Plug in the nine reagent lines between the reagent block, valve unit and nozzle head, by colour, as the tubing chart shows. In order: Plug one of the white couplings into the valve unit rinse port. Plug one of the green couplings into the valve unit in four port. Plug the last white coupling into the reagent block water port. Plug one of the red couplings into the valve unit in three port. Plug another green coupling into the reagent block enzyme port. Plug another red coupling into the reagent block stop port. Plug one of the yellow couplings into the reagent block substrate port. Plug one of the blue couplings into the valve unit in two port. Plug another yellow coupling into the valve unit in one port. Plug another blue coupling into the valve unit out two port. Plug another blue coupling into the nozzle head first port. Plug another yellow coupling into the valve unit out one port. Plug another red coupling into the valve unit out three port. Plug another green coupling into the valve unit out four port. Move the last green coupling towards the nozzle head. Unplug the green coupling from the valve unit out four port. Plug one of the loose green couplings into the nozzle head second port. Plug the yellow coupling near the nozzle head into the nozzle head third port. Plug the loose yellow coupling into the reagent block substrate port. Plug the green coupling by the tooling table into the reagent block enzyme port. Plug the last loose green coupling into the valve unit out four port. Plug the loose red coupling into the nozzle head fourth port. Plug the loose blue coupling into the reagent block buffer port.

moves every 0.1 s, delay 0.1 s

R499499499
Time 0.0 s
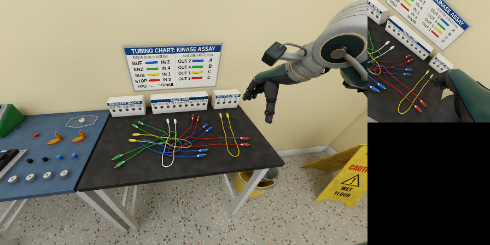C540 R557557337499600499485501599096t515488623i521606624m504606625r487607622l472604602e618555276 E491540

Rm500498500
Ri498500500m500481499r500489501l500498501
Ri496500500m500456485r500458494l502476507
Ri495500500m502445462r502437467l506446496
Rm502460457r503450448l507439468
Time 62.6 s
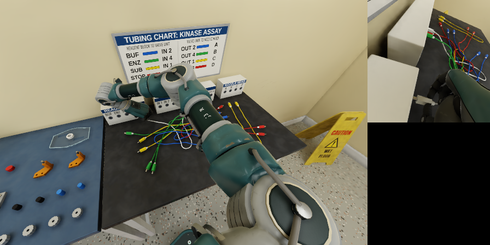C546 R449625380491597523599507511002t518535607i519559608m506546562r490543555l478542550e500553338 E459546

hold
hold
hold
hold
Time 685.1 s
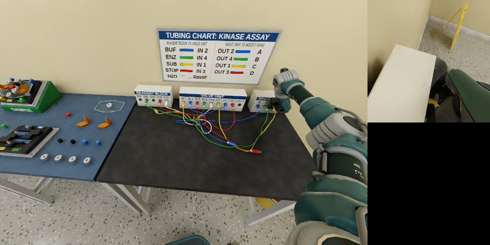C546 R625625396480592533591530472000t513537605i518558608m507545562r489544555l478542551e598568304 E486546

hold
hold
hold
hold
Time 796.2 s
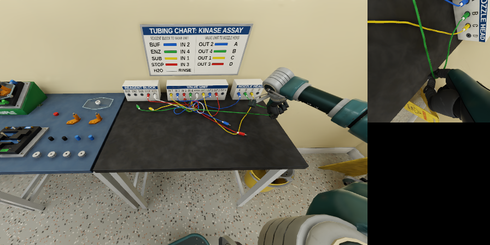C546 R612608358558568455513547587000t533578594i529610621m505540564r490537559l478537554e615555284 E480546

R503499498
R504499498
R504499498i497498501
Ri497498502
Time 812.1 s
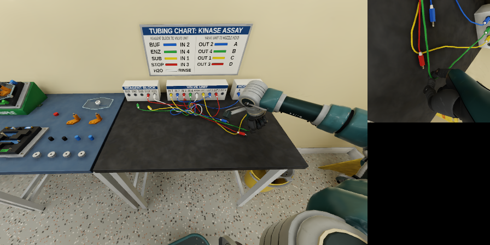C546 R584615342548570448515552584000t533578594i529611621m505540564r490537559l478537554e614556287 E480546

R506501496
R506501496i500496502
R506500496
R506500496
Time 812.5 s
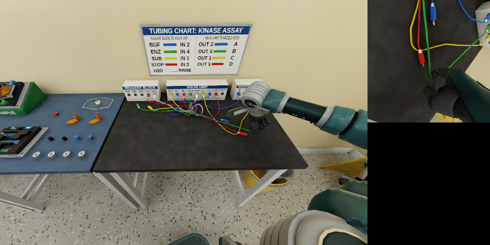C546 R586615341548570448515552584000t533578594i529612620m505540564r490537559l478537554e615556285 E480546

R506500496i499494503
R507501496i499493503
R507501496
R507501495i498492503
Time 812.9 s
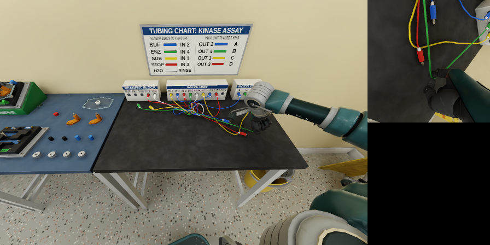C546 R589616341548570448515552584000t533578594i530612621m505540564r490537559l478537554e616556283 E480546

R507500495i498492503
R500499498500500500500
Ri497491503
hold
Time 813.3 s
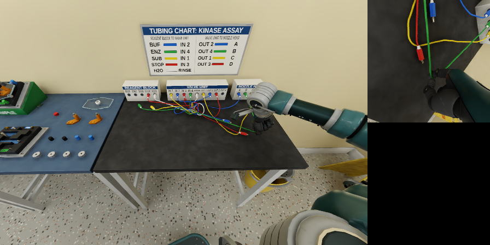C546 R589616341548571449514552584000t533578594i530611621m505540564r490537559l478537554e616556283 E480546

hold
hold
hold
hold
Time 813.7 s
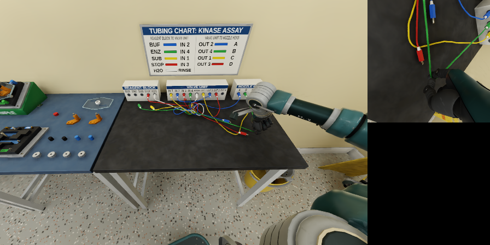C546 R589616341548571449514552584000t533578594i529609622m505540564r490537559l478537554e616556283 E480546

R503500497
R505500497
R505500497i498494502
hold
hold
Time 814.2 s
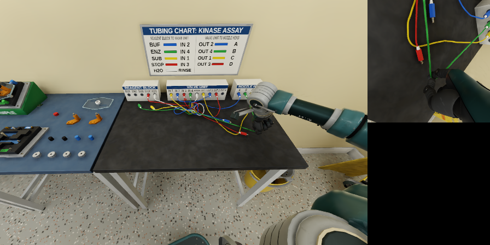C546 R590616341548571449514552584000t533578594i529609622m505540564r490537559l478537554e616556282 E480546

Ri498495502
hold
hold
R504499497
R506499497
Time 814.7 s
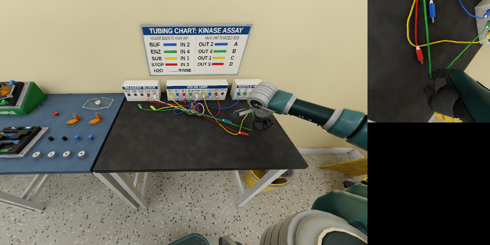C546 R591616341548571449513552584000t533578594i529610621m505540564r490537559l478537554e616556282 E480546

R506500497
Ri497495502
hold
hold
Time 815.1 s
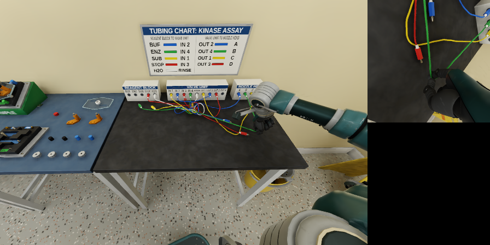C546 R592616341548571449513552584000t533578594i529610621m505540564r490537559l478537554e617556282 E480546

R504500497
R507500497
hold
R504499497
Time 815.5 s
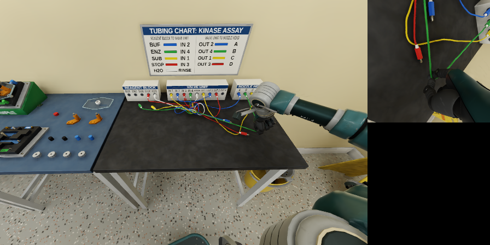C546 R593616341548571449513552584000t533578594i529610621m505540564r490537559l478537554e617556281 E480546

Ri496494502
hold
hold
R505500498
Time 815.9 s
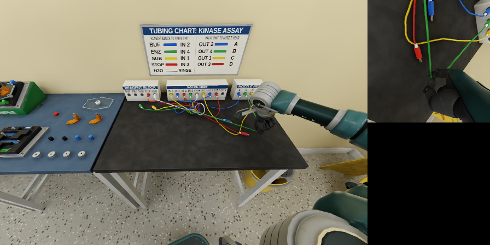C546 R593616341548571449513552584000t533578594i529609621m505540564r490537559l478537554e617556281 E480546

R507500498
R507500497i497495502
hold
Ri497495502
